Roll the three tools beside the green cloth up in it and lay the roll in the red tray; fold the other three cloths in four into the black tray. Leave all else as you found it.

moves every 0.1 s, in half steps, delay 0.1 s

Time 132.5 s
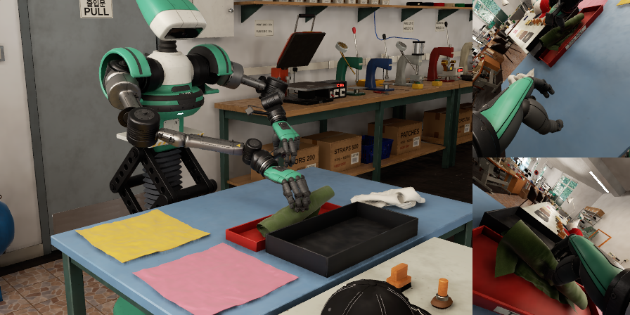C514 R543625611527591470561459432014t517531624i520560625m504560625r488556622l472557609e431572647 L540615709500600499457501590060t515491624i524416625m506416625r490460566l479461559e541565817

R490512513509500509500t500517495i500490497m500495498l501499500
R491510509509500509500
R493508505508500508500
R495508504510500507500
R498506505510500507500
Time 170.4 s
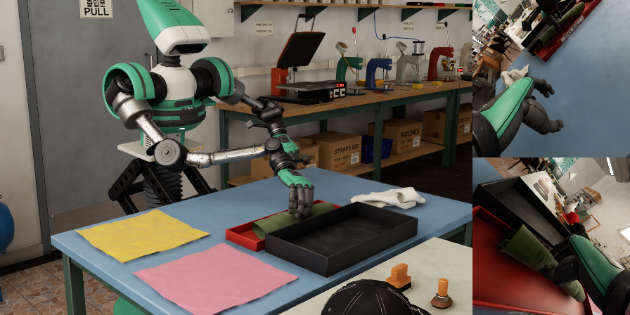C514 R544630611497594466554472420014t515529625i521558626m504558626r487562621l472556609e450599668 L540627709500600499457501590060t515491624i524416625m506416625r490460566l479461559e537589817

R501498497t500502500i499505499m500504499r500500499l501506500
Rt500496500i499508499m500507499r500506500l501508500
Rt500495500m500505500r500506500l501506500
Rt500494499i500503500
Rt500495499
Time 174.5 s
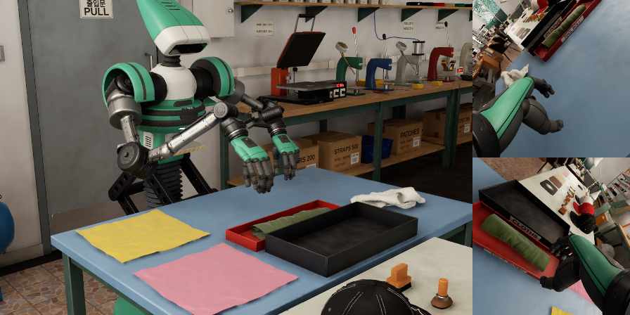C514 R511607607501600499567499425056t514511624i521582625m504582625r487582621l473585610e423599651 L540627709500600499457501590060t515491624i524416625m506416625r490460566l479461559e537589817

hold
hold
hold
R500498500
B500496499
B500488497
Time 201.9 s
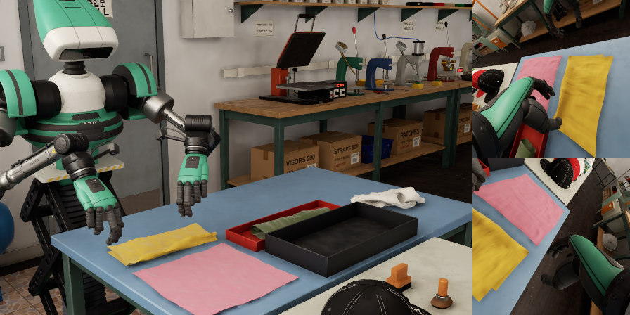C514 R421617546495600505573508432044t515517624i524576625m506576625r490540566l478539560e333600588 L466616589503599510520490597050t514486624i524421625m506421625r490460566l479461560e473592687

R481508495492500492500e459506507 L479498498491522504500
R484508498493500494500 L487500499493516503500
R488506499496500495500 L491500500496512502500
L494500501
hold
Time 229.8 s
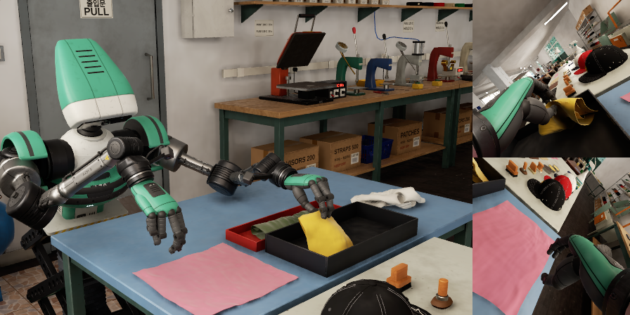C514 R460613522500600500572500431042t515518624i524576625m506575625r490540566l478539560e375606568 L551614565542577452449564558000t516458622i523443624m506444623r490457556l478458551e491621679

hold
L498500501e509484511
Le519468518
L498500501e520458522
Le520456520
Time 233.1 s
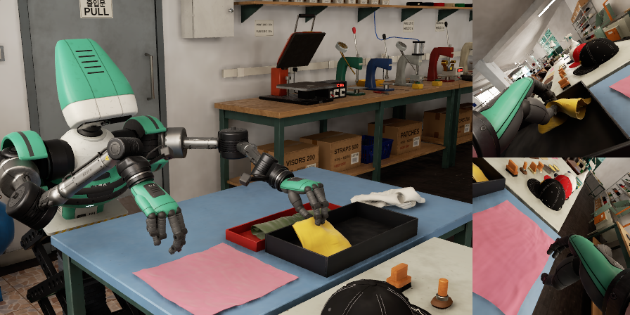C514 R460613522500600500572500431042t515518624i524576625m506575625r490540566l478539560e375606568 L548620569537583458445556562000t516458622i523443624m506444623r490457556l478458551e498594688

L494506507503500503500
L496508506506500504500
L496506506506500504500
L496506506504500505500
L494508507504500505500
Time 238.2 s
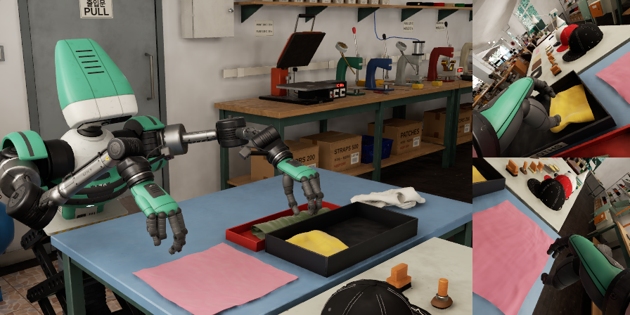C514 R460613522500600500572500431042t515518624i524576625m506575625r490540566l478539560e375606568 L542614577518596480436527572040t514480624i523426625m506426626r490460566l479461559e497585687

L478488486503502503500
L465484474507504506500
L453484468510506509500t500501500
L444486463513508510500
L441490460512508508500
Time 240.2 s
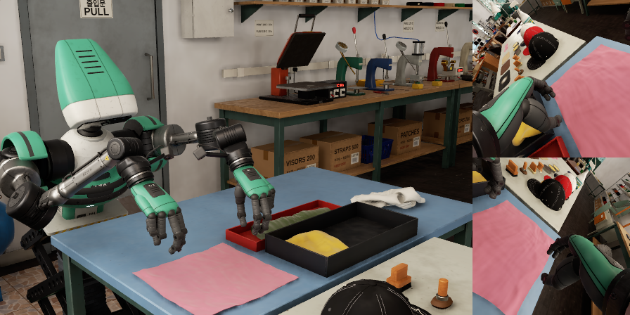C514 R460614521500600500572500431042t515518624i524576625m506575625r490540566l478539560e375606568 L508616554500600499443501582042t515482624i523425625m506425626r490460566l479461559e482582658

R511546475 L505542498503500501500
R510550478 L504548498
R508552483 L501548497500500500500
R506554489 L502548499
R506554493 L500546500
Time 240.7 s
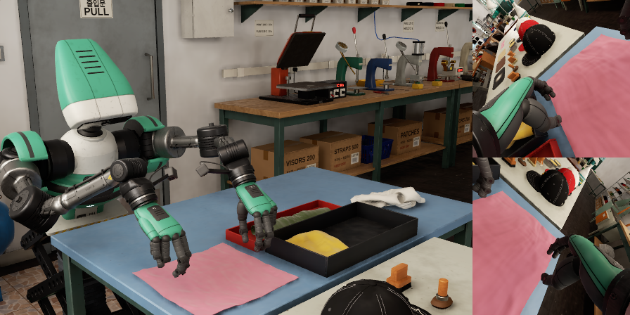C514 R463627516500600500573500431042t515518624i524576625m506575625r490540566l478539560e376611569 L509628553500600500443500582042t515482624i523425625m506425626r490460566l479461559e483588658

R505544496 L500538500
R501532497 L500528500
R500516500 L500514500
hold
hold
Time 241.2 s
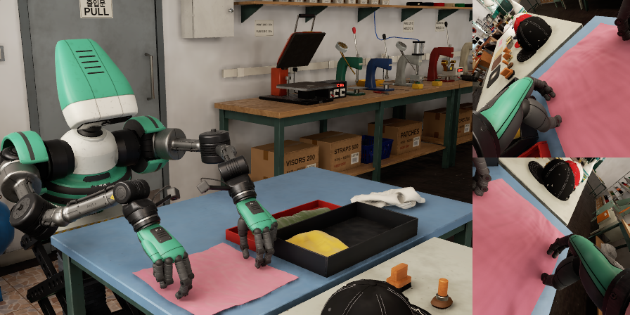C514 R464636515500600500572500431042t515518624i524576625m506575625r490540566l478539560e375614570 L509636553500600500443500582042t515482624i523425625m506425626r490460566l479461559e484591658

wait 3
R498502501 L499500503
R498504501 L499504503
R500506500 L501506502
R500506500 L500506500
R500508500 L500508500
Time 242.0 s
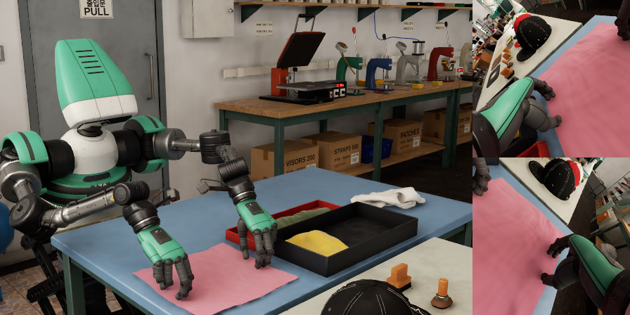C514 R464636515500600499572499431042t515518624i524576625m506575625r490540566l478539560e375615570 L509636553500600500443500582042t515482624i523425625m507425625r490460566l479461559e484591658

R500510500t501500500
hold
Rt501500500
hold
Ri500499500
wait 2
Rt501502500 Lt500498500i500502500m500501500
Rt501508499i499496499m500497499r500500499l501500498 Lt500491499i500505499m500504499r500500498l500500499
R500508500t501514498i499493499m500494499r500500497l501500497 Lt501485498i500507499m500507499r500500497l500500497
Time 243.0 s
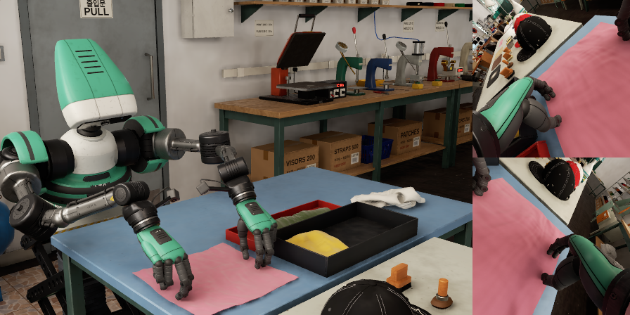C514 R463636515500600499573499431040t515519624i524574625m506575625r490540566l479539560e375615570 L509636554500600500443500582039t515480624i523426625m506426625r490460565l479461559e484591658

Rt501516498i499492499m500493499 Lt501484497i499507498m500507498
Rt501512498i500494499m500494499r500500497l501500497 Lt501488498i499507499m500507499r500500497l501499497
R499508498t501507498i500494499m500494499r500500497 Lt500496499r500500497
Rt500501500i500497500m500497500l501500498 L500506500t500502501i500502501m500501501l501499498
Rt500497502i500499501m500499501r500500497l500500498 Lt500504501r500500497l500500498
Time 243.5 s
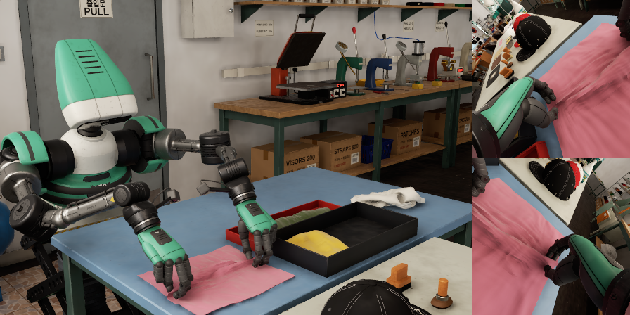C514 R464636515501600499573499431014t516536621i523565624m506565623r490540561l480539555e375615570 L509637553500600500443500582015t516465622i523435624m506435623r490460561l479460555e484591658

R497508499t499495502l500500498 Lt500505502r500499498l500500498
Rr500501498l500501499
Rt500496501m500500501r499502500l500501500 L502508499t499503501m500500501r499499501l500500501
R499512498r499501501l500501501 Lr499499502l500500502
Rt500496501m500501501 Lt499503501i501499501m500499501r500500502
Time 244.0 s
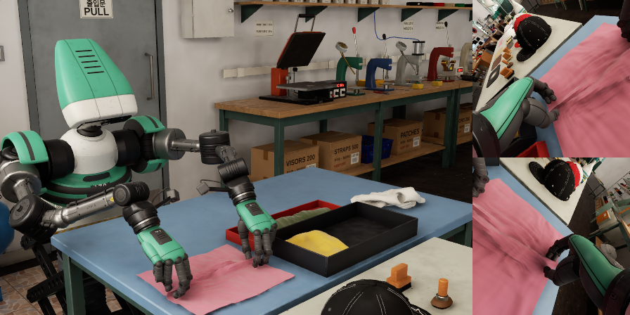C514 R464636515501600499573499431018t516532623i523565625m506565624r490541559l479540554e375615570 L509636553500600500443500582019t516469623i523435625m506435624r490459560l478460554e484591658

Rt500494502i500502501m500503501r500500502l500500502 Lt499505501i501497501m500497501r500500502l501501502
R497510499t499492502i500504501m500504501r500499505 L500510500t500507501i501496501m500496501r500499503l501502503
Ri500504501m500505501 Lt500507501i500495500m500496501r500499503
Rt500492501i500504501r500500504l500500502 L502510499t500507501m500496501r500500502l500500502
Rt500492500i500503500m500503500r500500502 Lt500506501i500496500m500496501r500500502
Rt500492501l500500502 L502508499t500506501r500501501l500500501
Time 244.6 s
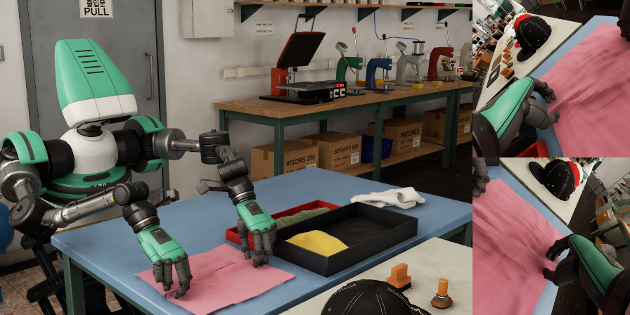C514 R463636516501600499573499431027t515527624i523569626m506569625r490540565l478540557e375615570 L509636553500600500443500582027t515473624i523431625m507432625r490459564l479461558e484591658

Ri500503500m500502501 Lt500506501i500499500r500501501l500500501
Rt500500501i500499500m500500501l501499502 Lt500501500m500499500r500501501
Rt500507499i500495499m500497499r500500499l501499500 Lt501493499i500502500m500503500r500501500l500499500
R499510498t501513497i499492498m500494498r500500497l501500498 Lt501487497i500505499m500506498r500500497l501499498
Rt501515496i499492498m500493498 Lt501484496i499507499m499507498
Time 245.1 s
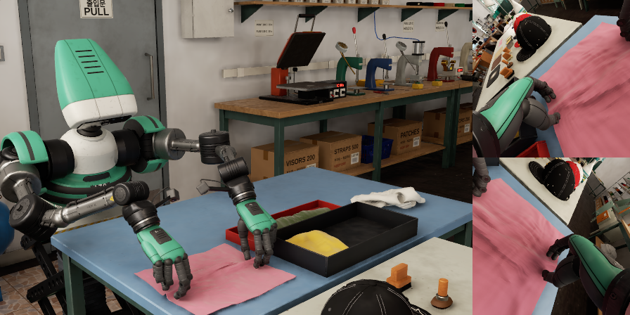C514 R463636516500600499573499431026t515527624i523567625m506569625r490540565l479539559e375615570 L509636553500600500443500582027t515473624i524430625m507432625r490460565l478461559e484591658

Rt501512497m500494499r500500497l501500497 Lt501488497i499506499m499505499r500500497l501500497
Ri500496500r500500497l500500498 Lm500504499r500500497
R498508501m500497500l500500498 L501508502i500503500m500503500l500500498
Rt500500501m500499500r500500497l500500498 Lt500500501r500500497l500500498
R499510498t499497502i500500501m500499501l500501498 Lt499503501i500501500m500500501l500500498
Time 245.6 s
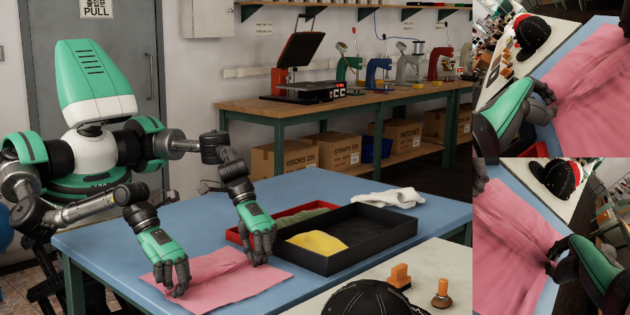C514 R464636515501600499573499431006t516540621i523560624m506562623r490540561l479540555e375615570 L509637553500600499443501582006t516459620i523437624m506439623r490460561l479460555e484591658

Rt499496502m500500501r500501497l500501498 Lt499504502m500499501r500499497l500499498
Rt499496501r500501499 Lt499505502i500499501r500499499
Rt499496501r500502500l500500501 Lt500505502m500498501r499498500
R499512498i501502501m500501501 L502510499t500504501l500500501
Rt500495501i501503501m500502501r500500503l500500502 Lt500505501m500497501r500500502l501501502
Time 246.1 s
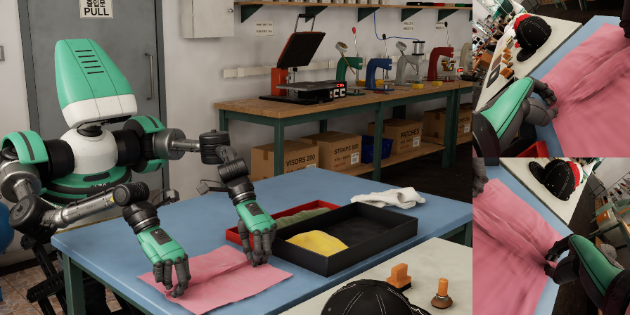C514 R464636515501600499573499431009t515536623i523560624m506561624r490542559l478541554e375615570 L509636553500600499443501582011t516464623i523437625m506438624r490458559l478459554e484591658

Rt500495502m500501501r500499504l501498505 Li501497501r500501507l500502506
Rt500495502 Lt500499500i500499500m500500501
Rt499495502i500503501m500501501 Lt500494499i500502500m500503500r500500502l500500501
R499512498t499494502i500503501m500502501r500500502l500500502 L502510499t501488497i499505499m500505499r500500497l501499497
Rt500499500i500501500m500500501r500500503 Lr500500497l501499497
Rt501505498i500497499m500497499r500500501l500501500 Lt501492498i499505499m500504499r500500497l501499498
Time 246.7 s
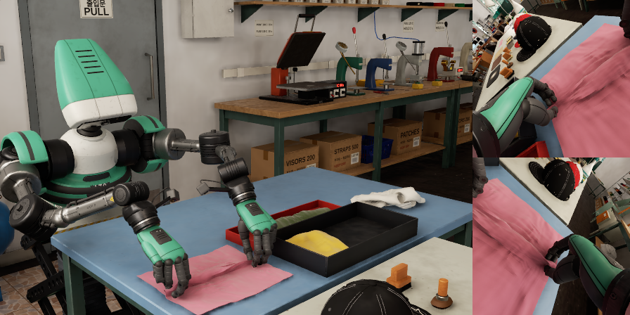C514 R464636515501600499573499431012t515535624i523562625m506562625r490540564l479539559e375615570 L509637553500600499443501582003t516458622i523439624m506441624r490459562l479460556e484591658

Rt501511497i499494499m499494498r500500497l501500497 Lr500500497l500499498
R499510498t501512497i499494499m499494498r500500497 L501508502t500496499i500503499m500503499
Rt501509497r500500497l501500497 Lt500494498i500504499m500504499r500499497l500500498
Rt500507498i500497499m500496499r500500497l500500498 Lt500493498i500505499r500499497l500499498
R497510499i500496499l500500498 Lm500505498l500499498
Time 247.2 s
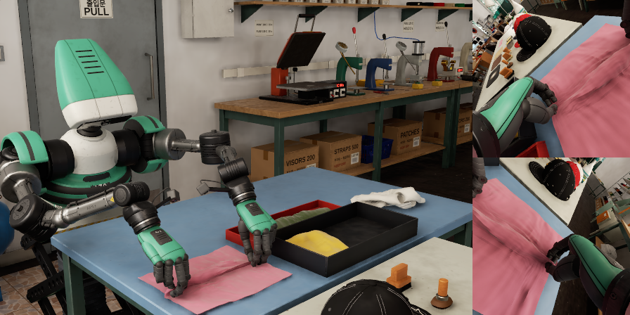C514 R464636515501600499573499431000t516543622i523557624m506557623r490540562l479539556e375615570 L509637553500600499443501582001t517457622i523440624m506442624r490459558l478459553e484591659

Rr500500497l500500498 Lt500493497r500499498l500499498
Rt500507498i499495499m500496499r500501497l500501498 Lt500492497i499506498m500506498
Rt500508497l500501498 L502510499r499499499
R499512498r499501498l500501498
Ri499494498m500496498r499501499
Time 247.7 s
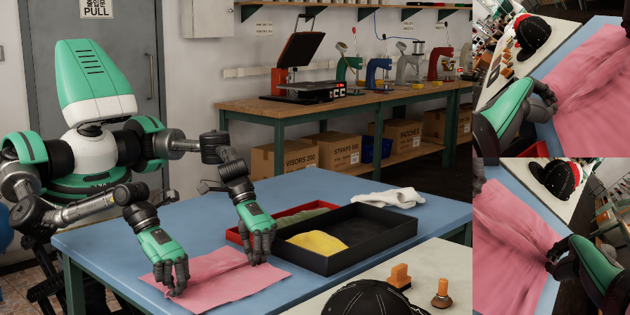C514 R464636515501600499573499431000t517543622i523557624m506556624r490541557l479540552e375615570 L509636553500600500443501582000t517457622i523441624m507443624r490458556l478458551e484591658

Rr499501499l500501499 Lr500499500
Rr500501499
Rt500509497r500502499l500501499
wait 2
R497508499 L500506500
R497504499 L500502500
R499496498 L502494499
R499488498 L502486499
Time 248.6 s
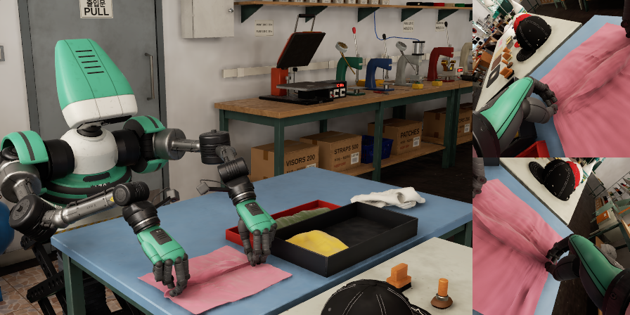C514 R464636515500600499573499431000t517543622i523557625m506556624r490543556l478542551e375615570 L509636553500600500443500582000t517456622i523442624m506444624r490457556l478458551e484591658

R500482500501500502500 L499480498
R501478502m500496498 L498478501t499492497
R501480502 L498478501
R501480502 L500480500
R500480500503500501500 L499480498
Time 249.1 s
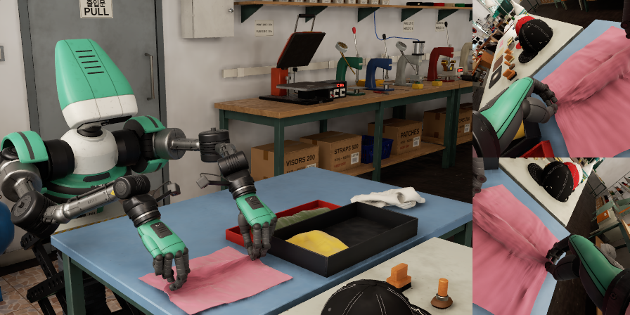C514 R464632515499600500572500431000t517543622i523557625m507555623r490543556l478542551e377612570 L509631553500600500443500582000t517456622i523442624m506444624r490457556l478458551e483589658

R500480500 L500480500
R501484502 L498484501
R501490502 L498490501
R500496500
L500498500
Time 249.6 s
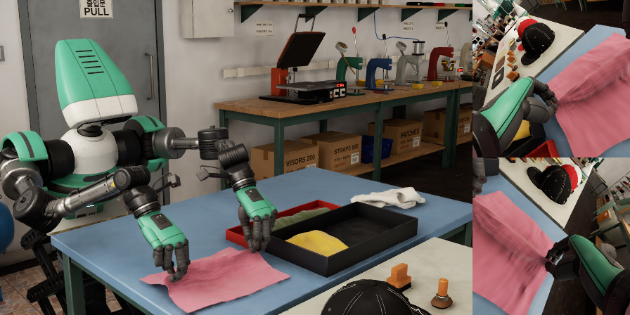C514 R464628515499600501572501431000t517543622i523557625m507555623r490543556l478542551e378609570 L509627553500600500443500582000t517456622i523442624m506444624r490457556l478458551e483588658

hold
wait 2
R499494503 L500494500
R499488503 L500488500
R500478500 L498478501
R500472500 L498472501
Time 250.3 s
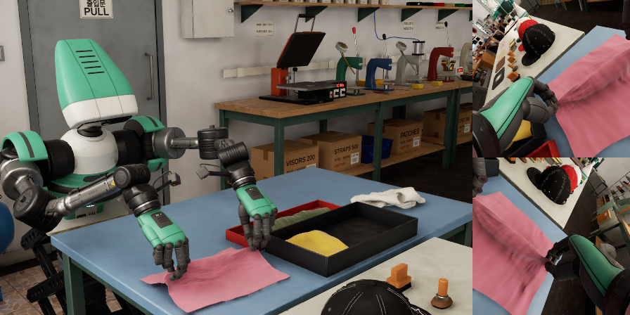C514 R464626516499600501572501431000t517543622i523557625m507555623r490543556l478542551e378608570 L509626553500600500443500582000t517456622i523442624m506444624r490457556l478458551e482587657

R501464502 L500466500
R501462502 L500462500
R501460502497500499500 L498460501
R499460503 L498462501
R499458503 L498462501
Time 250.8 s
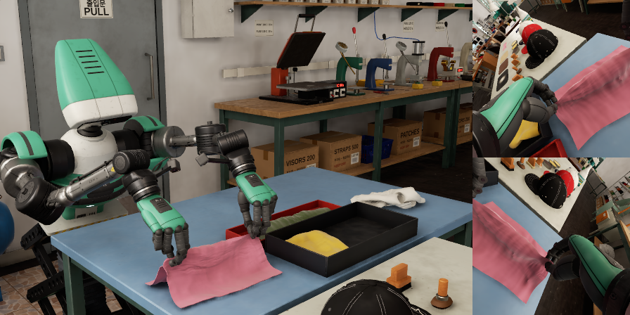C514 R464617516499600500572501431000t517543622i523557625m507555623r490543556l478542551e380603571 L509617553500600500443500582000t517456622i523442624m506444624r490457556l478458551e480583656

R498460501499500498500 L501460502
R499460503497500499500 L499460503499500498500e491476500
R497462503497500497500 L497460503497500497500
R497464503496500495500 L495462504497500497500
R495468504496500495500 L496468506497500497500
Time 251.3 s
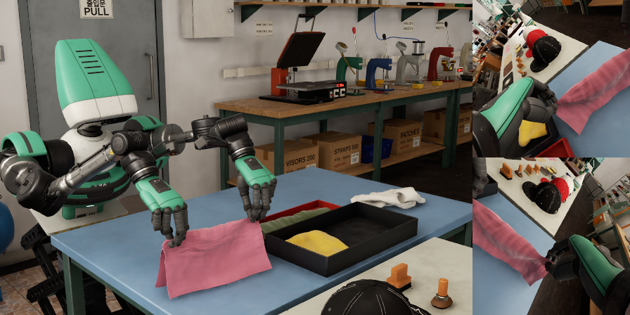C514 R464607516501600498572498431000t517543622i523557625m507555623r490543556l478542551e380598571 L508607553501600499443502582000t517456622i523442624m507444624r490457556l478458551e479578656

R497474503497500497500 L495476504497500497500
R497482503497500499500 L497484503497500497500
hold
L501496502
R500500500
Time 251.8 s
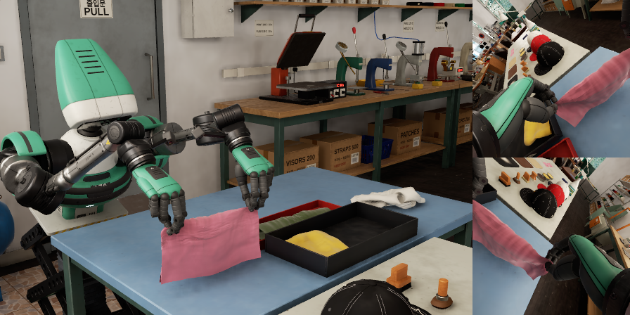C514 R463602517503600496572495431000t517543622i523557625m507555623r490543556l478542551e380597570 L508602554503600496443505582000t517456622i523442624m507444624r490457556l478458551e480577658

hold
hold
hold
hold
hold
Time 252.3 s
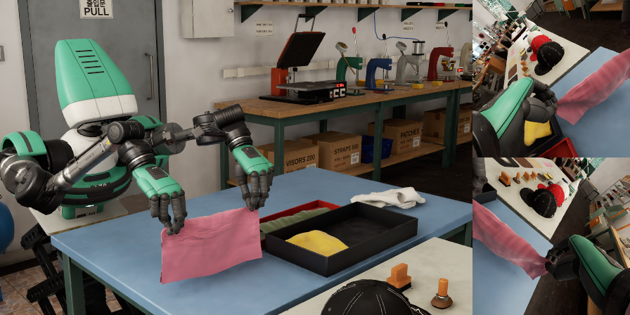C514 R463602517503600496572495431000t517543622i523557625m507555623r490543556l478542551e380597570 L508602554503600497443505582000t517456622i523442624m507444624r490457556l478458551e480577658

hold
hold
hold
hold
hold
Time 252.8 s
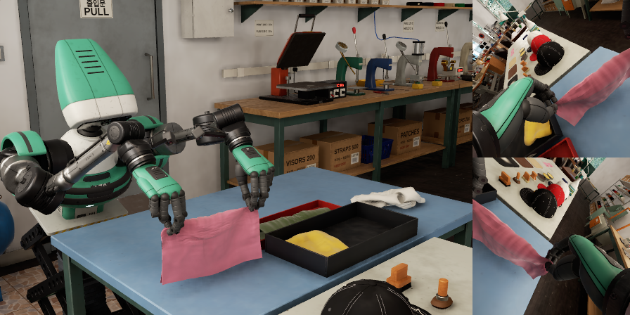C514 R463602517503600496572495431000t517543622i523557625m507555623r490543556l478542551e380597570 L508602554503600497443505582000t517456622i523442624m507444624r490457556l478458551e480577658

hold
hold
L498498501
R497498503499500498500 L497500503
R494498507 L494500507499500498500
R491500509497500499500 L493500510497500499500
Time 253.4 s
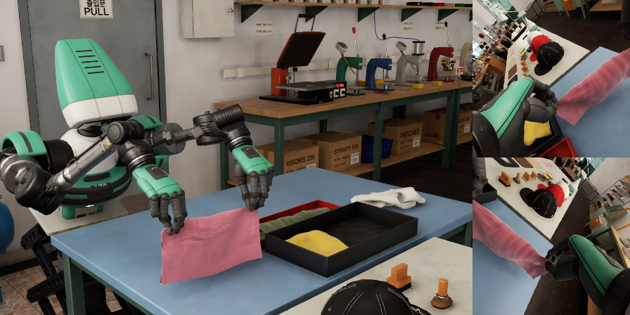C514 R463602517504600496572494431000t517543622i523557625m507555623r490543556l478542551e379598570 L508602554503600496443505582000t517456622i523442624m507444624r490457556l478458551e481577659

R490500511497500497500 L490500511497500497500
R489502514 L489500514497500497500
R487504515498500496500 L486502517497500497500
R484504518496500495500 L485504520497500497500
R481506521496500495500e468526488 L481506521494500496500
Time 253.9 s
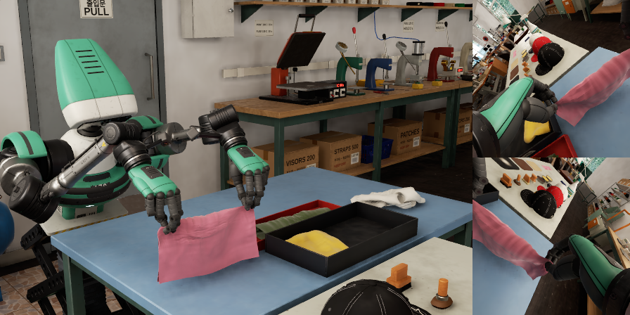C514 R460603520506600493572491431000t517543622i523557625m507555623r490543556l478542551e374604568 L505603558506600493444509582000t517456622i523442624m507444624r490457556l478458551e486577665

R480506524494500496500 L480506524494500496500
R478506525493500494500 L478508525493500494500
R478512525493500494500 L477510528493500494500e520496539
R478514525492500492500 L477512528492500492500
R478514525492500492500 L479514527492500492500
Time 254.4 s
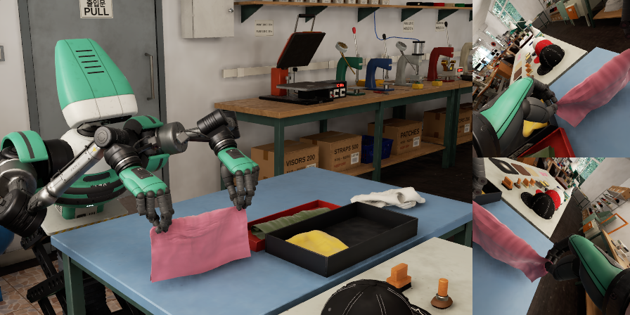C514 R455606526511599487571483432000t517543622i523557625m507555623r490543556l478542551e365613565 L500605564511599487444517581000t517456622i523442624m507444624r490457556l478458551e491577675

R478514525492500492500 L478514525490500493500
R478516525492500492500 L478516525491500495500
R478518525490500493500 L478518525493500494500
R480518524490500493500 L480518524492500492500
R480520524492500492500 L480518524491500491500
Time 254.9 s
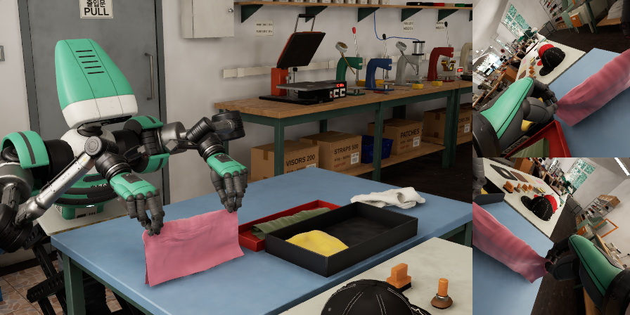C514 R450610532518596479570472434000t517543622i523557625m507555623r490543556l478542551e356622565 L495610569517596480446527579000t517456622i523442624m507444624r490457556l478458551e495579683

R479520522492500492500 L480520524490500493500
R479520522492500492500 L480522524490500493500
R481522521490500493500 L482522523490500493500
R482522523490500491500 L482522523491500491500
R482522523490500491500 L481524521491500491500e506508519
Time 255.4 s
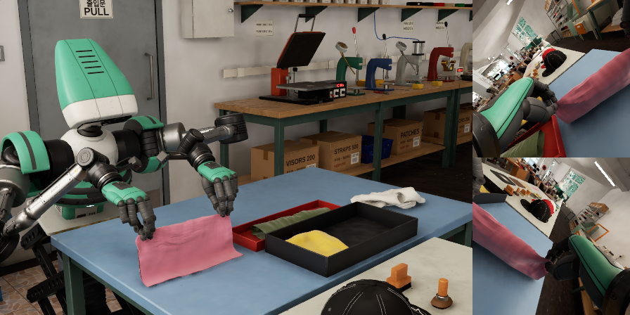C514 R446615537525592471568462437000t517543622i523557625m507555623r490543556l478542551e346629567 L490615575524593471448538577000t517456622i523442624m507444624r490457556l478458551e497583689

R481522521490500491500 L481524521491500491500e505508517
R480524520490500493500 L481522521490500491500e505510517
R481524521492500492500 L482524523490500493500
R483524521491500491500 L484524522490500493500
R483524521490500491500 L483526521491500491500
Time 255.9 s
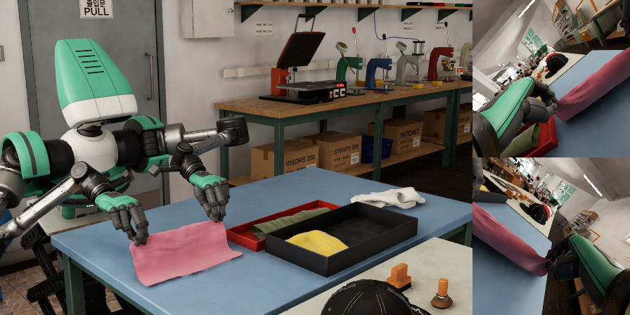C514 R441621543532587463564452441000t517543622i523557625m507555623r490543556l478542551e335634571 L485621580531588463451548573000t517456622i523442624m507444624r490457556l478458551e499586693

R483526521490500491500 L483526521491500491500
R482526519490500493500 L484524518490500491500
R486524517492500492500 L486524517490500493500
R487520515492500492500 L488522516492500492500
R489518514493500494500e470504511 L489520514493500494500
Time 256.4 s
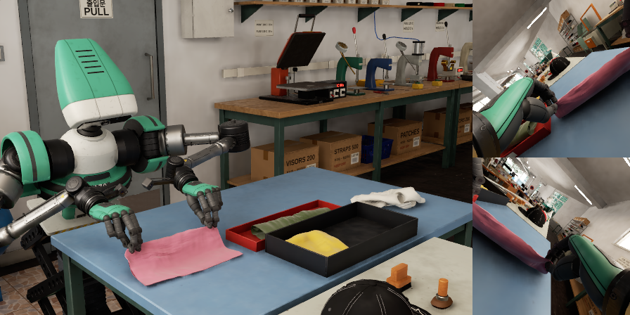C514 R437627547538581456560442445000t517543622i523557625m507555623r490543556l478542551e326639575 L481627585537582456455558569000t517456622i523442624m507444624r490457556l478458551e499591695

R490516511493500494500 L491518510493500494500
R493514510494500496500 L491516510496500495500
R492514508497500497500 L493512510496500495500
R494508507497500497500 L494508507
R495506504 L495506504497500499500e499498498
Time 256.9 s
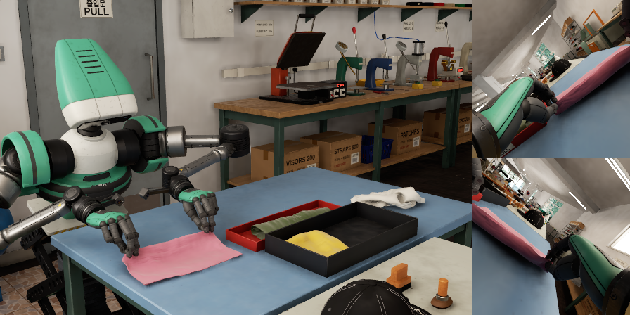C514 R435631550541577452558437448000t517543622i523557625m507555623r490543556l478542551e321639578 L479631587541577452458563565000t517456622i523442624m507444624r490457556l478458551e500594696

hold
L500500500
hold
R500500500499500498500
hold
